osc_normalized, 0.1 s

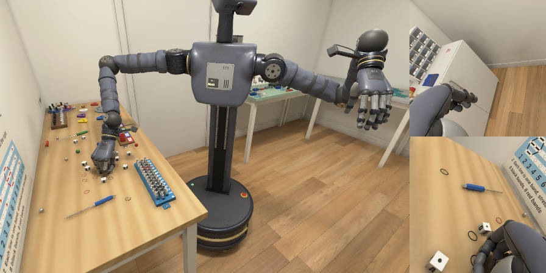R 479 -376 -4, 7 1 -100, 98 16 7, 0, tips 17 41 106, 19 51 108, 6 43 68, -10 40 60, -21 40 55. L 390 459 320, 0 0 -100, -100 0 0, 96, tips 15 12 123, 21 -106 124, 4 -106 125, -13 -107 122, -28 -104 102. Base. Camera 1032 163 530, -86 -21 -47, -25 97 3

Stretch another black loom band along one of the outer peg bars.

[0.000, 0.000, 0.013, 0.000, 0.000, 0.000, 0.99, 0.001, -0.006, 0.005, 0.000, 0.000, 0.000, 0.000, 0.000, 0.000, 0.000, 0.000, 0.000, 0.000, 0.000, 0.000, 0.000, 0.000, 0.000, 0.000, 0.000, 0.000, -1.00, 0.000, 0.000, 0.000, 0.000, 0.000, 0.000, 0.000, 0.000, 0.000, 0.000, 0.000, 0.000, 0.000, 0.000, 0.000, 0.000, 0.000, 0.000]
